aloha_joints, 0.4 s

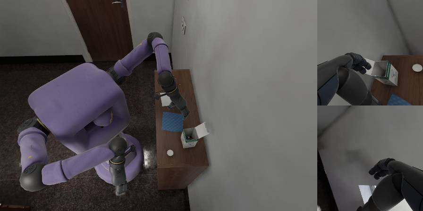R joints 115 13 -101 88 -99 110 -95, 493 -122 1222, -26 -34 -91, 89 -45 -9, 83, tips 17 -11 104, 26 92 107, 7 92 107. L joints -24 128 41 111 95 -62 57, 482 310 1288, -1 -1 -100, -99 -12 1, 83, tips 17 11 104, 26 -92 106, 7 -92 106. Torso joints 443. Camera 714 -84 2015, -38 41 -83, 73 68 0
[-0.410, 2.238, 0.712, 1.939, 1.655, -1.089, 0.993, 1.00, 0.017, 0.011, 0.104, 0.026, -0.092, 0.106, 0.007, -0.092, 0.106, 2.012, 0.233, -1.766, 1.540, -1.723, 1.922, -1.660, 1.00, 0.017, -0.011, 0.104, 0.026, 0.092, 0.107, 0.007, 0.092, 0.107, 0.443]

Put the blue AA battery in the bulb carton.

done
